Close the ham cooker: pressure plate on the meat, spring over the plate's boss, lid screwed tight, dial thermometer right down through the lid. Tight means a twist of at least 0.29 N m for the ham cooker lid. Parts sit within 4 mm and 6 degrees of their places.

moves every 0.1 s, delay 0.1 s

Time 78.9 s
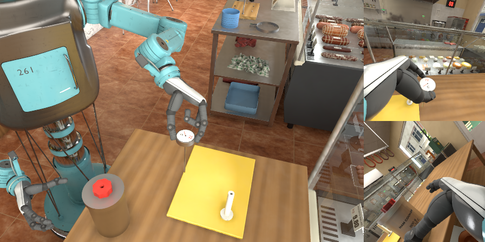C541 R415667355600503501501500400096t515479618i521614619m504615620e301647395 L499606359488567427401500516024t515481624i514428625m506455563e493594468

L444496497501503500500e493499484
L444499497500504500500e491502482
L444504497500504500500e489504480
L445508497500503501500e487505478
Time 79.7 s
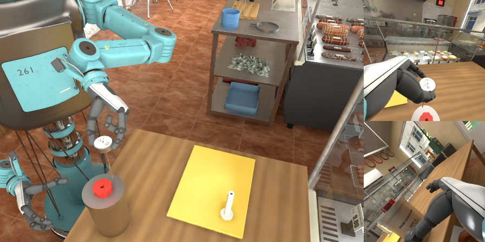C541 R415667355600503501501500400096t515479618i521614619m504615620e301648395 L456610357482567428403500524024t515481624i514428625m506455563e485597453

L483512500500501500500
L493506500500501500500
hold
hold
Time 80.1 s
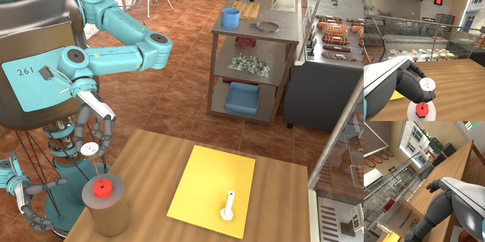C541 R415667355600503501501500400096t515479618i521614619m504615620e301647395 L449615357481568429403500525024t515481624i514428625m506455563e481601450

L501505499
L501510498e500502501
L501513499e500503502
L501512500
L500513500
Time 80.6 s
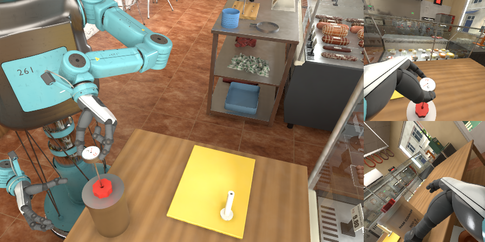C541 R415667355600503501501500400096t515479618i521614619m504615620e301647395 L450619356481568429403500525024t515481624i514428625m506455563e481602450

L500514500t500486497
L500516500
L500519500
L500524500e499510503
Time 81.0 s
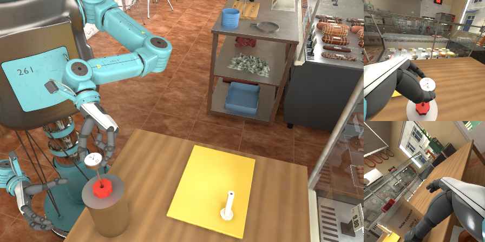C541 R415667355600503501501500400096t515479618i521614619m504615620e301647395 L450624356481568429403500526024t515480624i514428625m506455563e481605451

L500528500e498511504
L500529500e497513505
L500528500e496514504
L500527500e496513504
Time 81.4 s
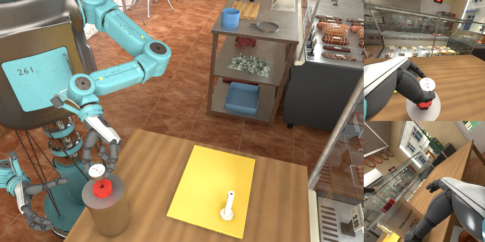C541 R415667355600503501501500400096t515479618i521614619m504615620e301647395 L450637356481568429403500526024t515480624i514428625m506455563e479611453

L500522500e497510503
L500516500e498507502
L499512501e498506501
L499506500e499503501
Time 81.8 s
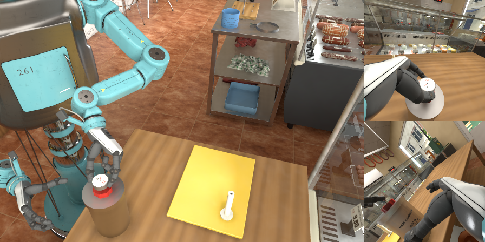C541 R415667355600503501501500400096t515479618i521614619m504615620e301647395 L450645356481568429403500526024t515480624i514428625m506455563e478614454

Le499500500
hold
hold
hold
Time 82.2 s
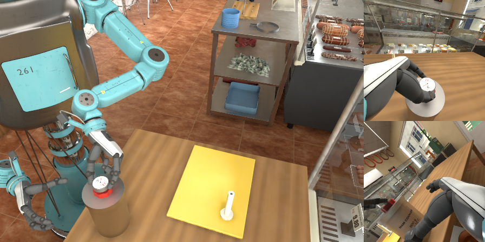C541 R415667355600503501501500400096t515479618i521614619m504615620e301647395 L450647356481568429403500526024t515480624i514428625m506455563e478615454

L501499501t500493499i501507499
Lt500501500i500501500
Li500499500
L500497501t500501500i500498500
L501493505t500501500i500498500
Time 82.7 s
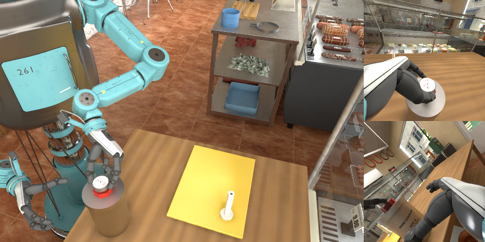C541 R415667355600503501501500400096t515479618i521614619m504615620e301647395 L450646356481568429403500526027t514482624i514426625m506455563e478615455

L503488509t500503500i500497500
L505482515t500508500i500492500m500501504
L505476520i501491500m500501506
L506472524t501506500m500500506e516486514
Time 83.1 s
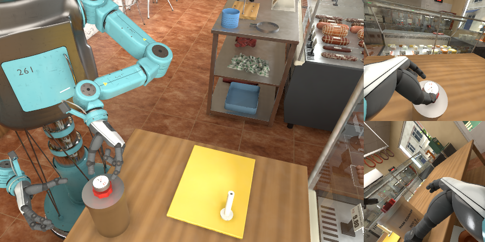C541 R415667355600503501501500400096t515479618i521614619m504615620e301647395 L451639363481567429403500526036t514488624i514419625m506456566e482612459

L507470526m500500506e516484515
L507471524m500500506e514485514
L506475521500500500500e512488513
L504481516e509490510
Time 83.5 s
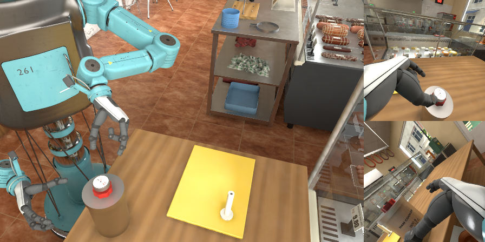C541 R415667355600503501501500400096t515479618i521614619m504615620e301647395 L454627373481567428403500525040t515491624i515416625m506456573e489606465

L503487511m500500501
L501493506
hold
hold
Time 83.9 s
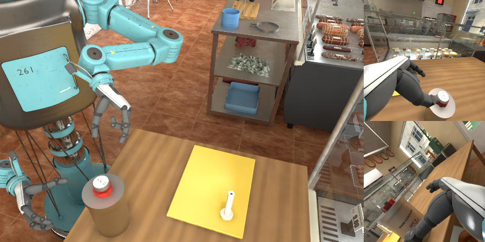C541 R415667355600503501501500400096t515479618i521614619m504615620e301647395 L455623376481567428403500526041t515491624i515416625m506456574e490604467

hold
hold
hold
hold
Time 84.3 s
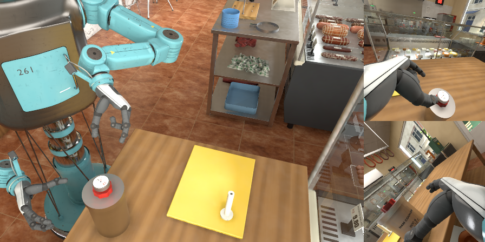C541 R415667355600503501501500400096t515479618i521614619m504615620e301647395 L455623376481567429403500525041t515491624i515416625m506456574e490604467

hold
hold
hold
hold
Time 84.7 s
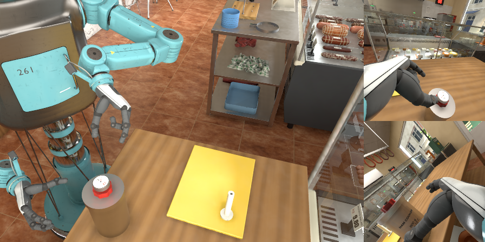C541 R415667355600503501501500400096t515479618i521614619m504615620e301647395 L455623376481567429403500525041t515491624i515416625m506456574e490604467

done
